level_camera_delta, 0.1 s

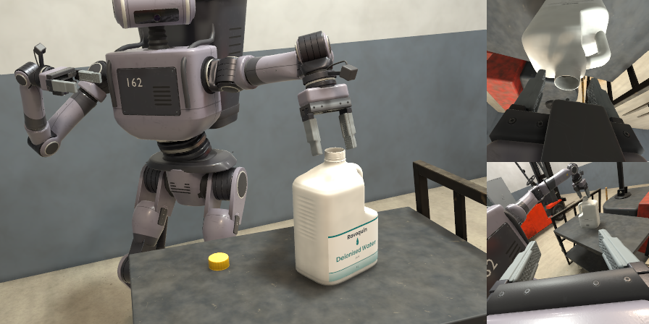R -456 138 1376, 91 12 -39, -40 12 -91, 94. L 168 262 969, 13 94 -31, 93 -1 37, 70. Camera 536, -2 28 96, 100 7 0

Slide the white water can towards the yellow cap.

R500500500 L501512496500500500500
